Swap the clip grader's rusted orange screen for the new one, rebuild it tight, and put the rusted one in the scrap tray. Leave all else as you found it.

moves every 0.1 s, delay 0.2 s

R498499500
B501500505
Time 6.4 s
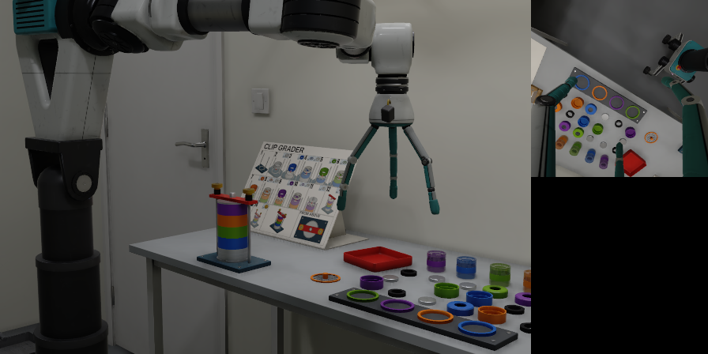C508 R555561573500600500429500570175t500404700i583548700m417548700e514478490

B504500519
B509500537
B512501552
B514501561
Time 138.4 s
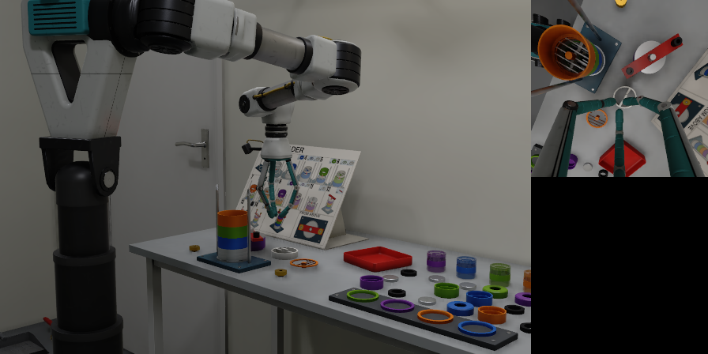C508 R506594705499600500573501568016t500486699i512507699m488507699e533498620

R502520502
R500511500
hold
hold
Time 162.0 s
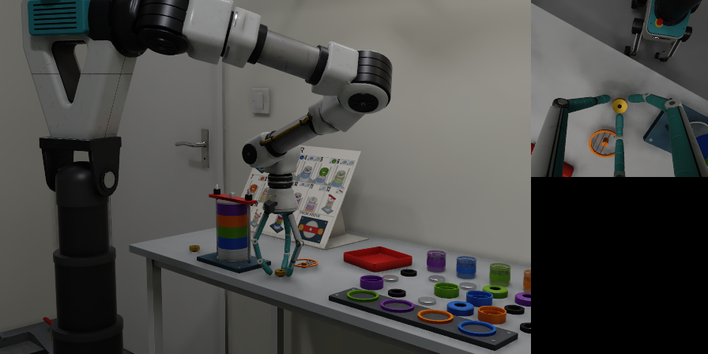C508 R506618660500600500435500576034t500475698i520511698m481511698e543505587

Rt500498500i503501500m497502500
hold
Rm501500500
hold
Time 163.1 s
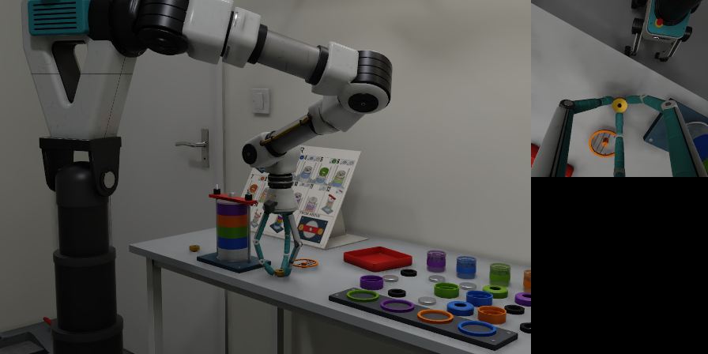C508 R506618660500600500435500576027t500481700i517510700m483510700e543505587

R499495499t500511497
R499487499i487493496
R499473500m512493496
R499458500
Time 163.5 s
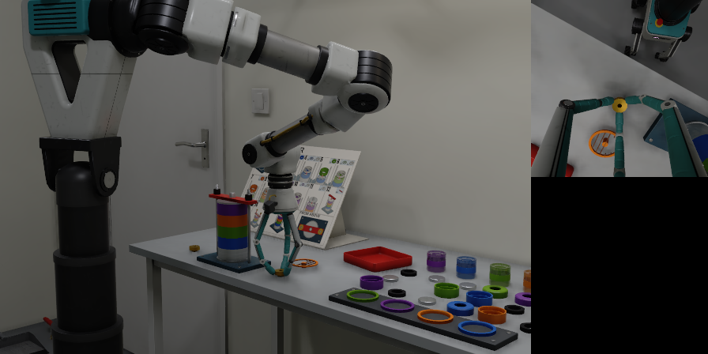C508 R506618660500600500435500576024t500482699i516509699m484509699e543505587

R499444501
R498433500
R499426500e508466489
R499423500
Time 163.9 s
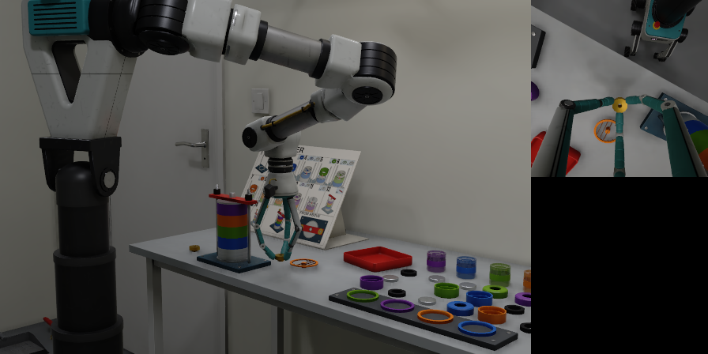C508 R506606660500600501435500576024t500482699i516510699m484509699e545500584

R498423501
R495426502
R492437505499489500500
R489455508499471500500
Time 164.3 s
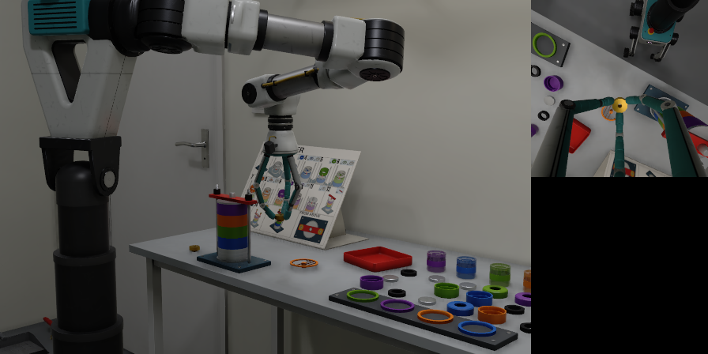C508 R506581661500600501435499576024t500482699i516510699m484509699e548488581

R488473510499454500500e499486514
R487485512499443500500
R486491513499439500500
R485494513500437500500
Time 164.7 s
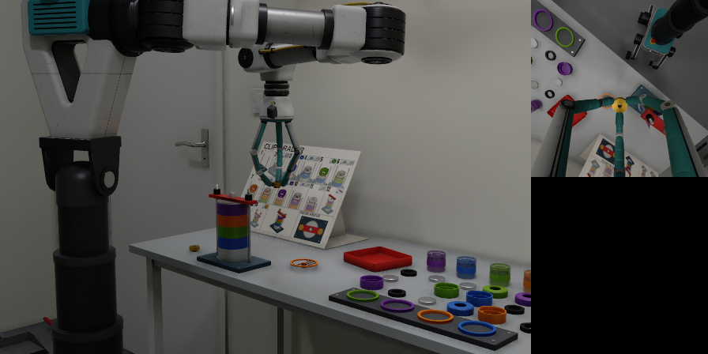C508 R503564663500600500417500556024t500482699i516510699m484509699e548482583

R484496513500437500500
R483497514500437500500e497497517
R483498514500437500500e496495519
R483499515500437500500
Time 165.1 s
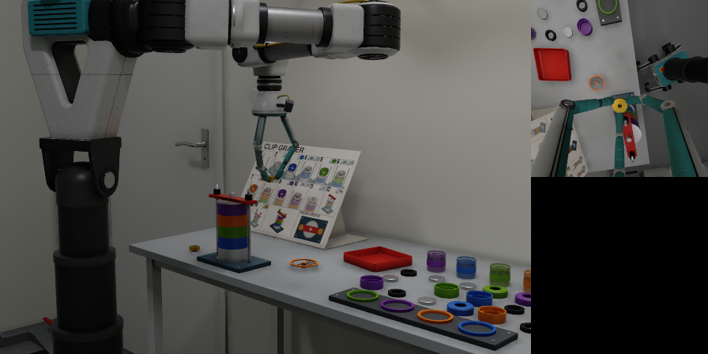C508 R499561667500600500401500486024t500482699i516510699m484509699e547480590

R483499515500437500500
R483499514500437500500
R484499513501437500500
R485499512501437500500e495498514
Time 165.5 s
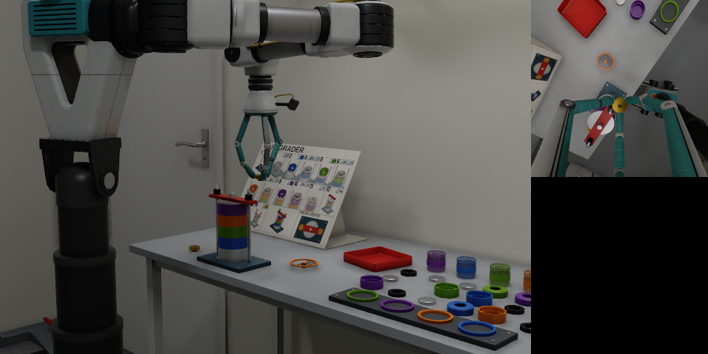C508 R494561672500600499437499423024t500482699i516510699m484509699e545479598

R487501511501443500500e495498513
R487506511500453500500e495499514
R489511508500468500500
R493513505500483500500
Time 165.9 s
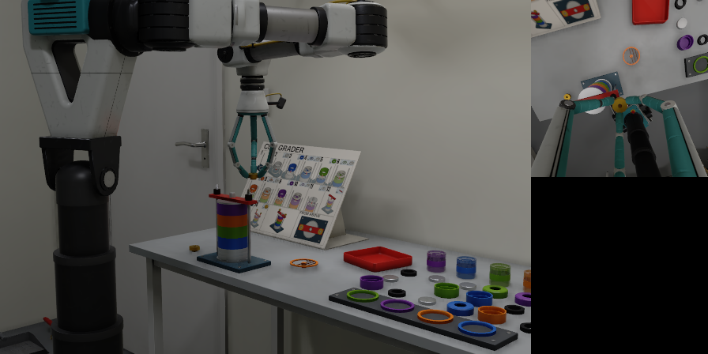C508 R489561677500600500505500400024t500482699i516510699m484509699e543479604

R496510502
R498506499
Rt500508497m513492495
hold
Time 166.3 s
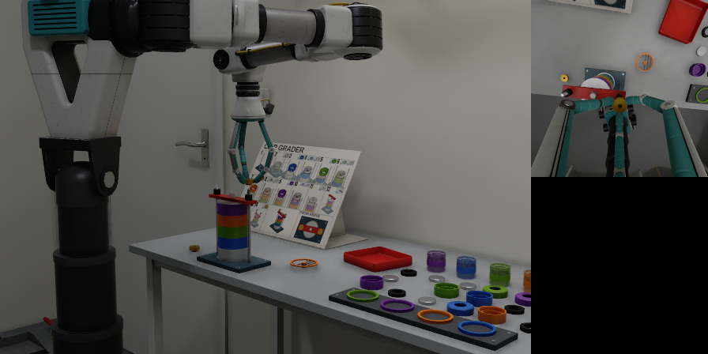C508 R487566679500600500533500406024t500482699i516510699m484509699e542480608

hold
hold
hold
R498499500500499500500
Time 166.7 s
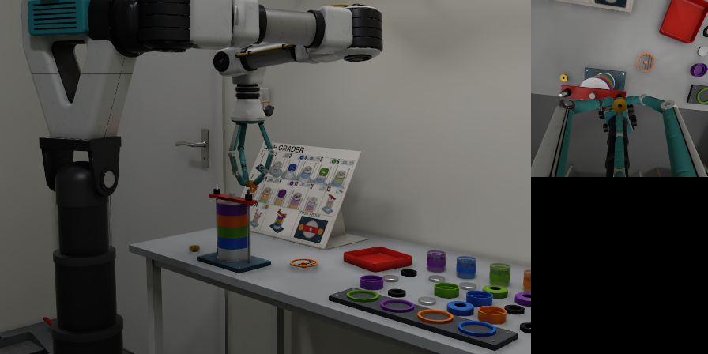C508 R487566679500600500533500406024t500482698i516509699m484509699e542481608

hold
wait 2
R499501500
R499504501
R498507501500500499500
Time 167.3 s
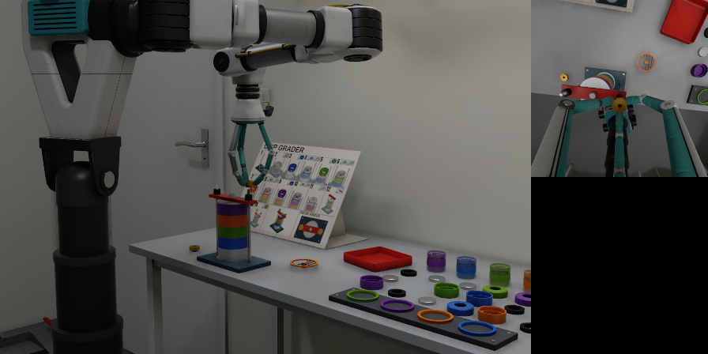C508 R486567679500600500534500406024t500482698i516509699m484509699e542481608

R498508500
R498508499
R499507499
hold
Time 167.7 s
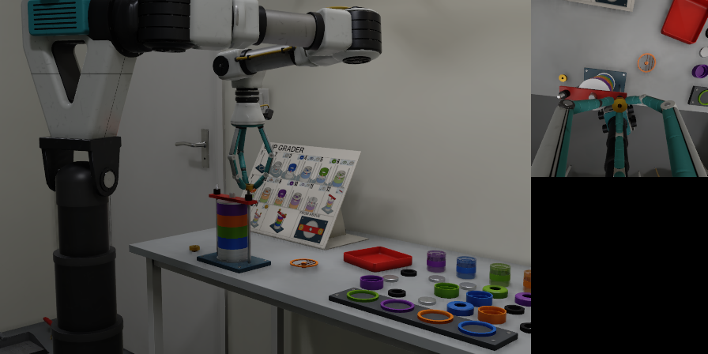C508 R486569680500600500534500406024t500482698i516509699m484509699e541482608

hold
hold
hold
hold
hold
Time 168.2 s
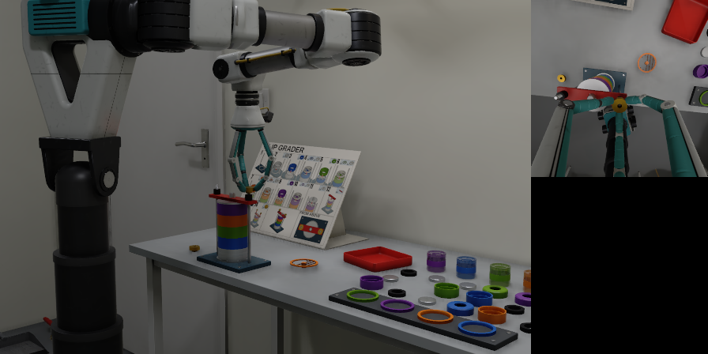C508 R487571680500600500534500406024t500482698i516509699m484509699e541483608

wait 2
R498500500500504500500
R498500500500523500500
R499500500500545500500
R499500500501561500500t500508499i486493495m511491496e501505496
R499500499501567500500
R498500499501569500500
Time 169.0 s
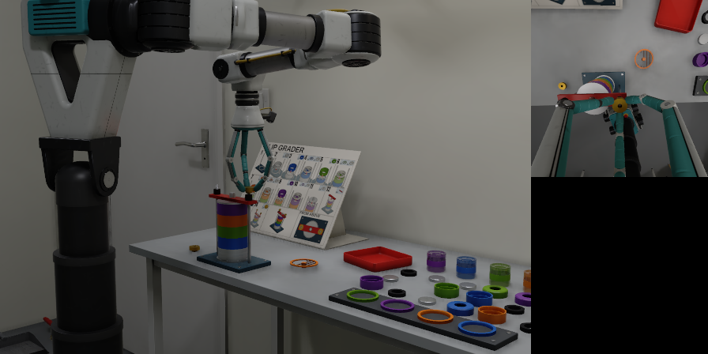C508 R486571680500600500513500401024t500482698i517509699m485510699e541484608

R498501500500570500500
R499501500500570500500e500507498
R499500500500570500500
R499500500500569500500
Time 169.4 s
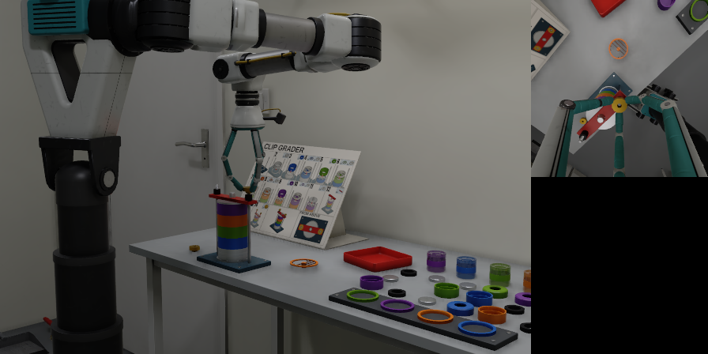C508 R487570680500600500446501416024t500481699i516509699m484509699e541486608

R499500500500569500500
R499501500500569500500e500508497
R498501499501570500500
R498500499501570500500
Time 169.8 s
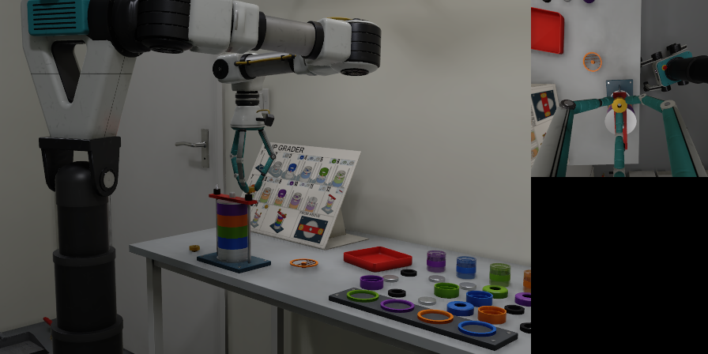C508 R487571680500600500402500481024t500481699i516509699m484509699e541488607

R498500499500570500500e501505496
R499501500500570500500
R499500500500570500500t500510497i487494496
R498500499500570500500
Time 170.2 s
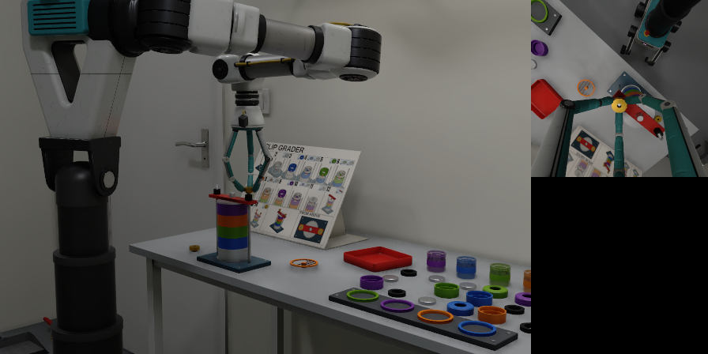C508 R487571680500600500425500566024t500481699i516509698m484508699e541491607

R498500499501569500500
R498501500501569500500e500508496
R498500500501569500500
R498500500500569500500
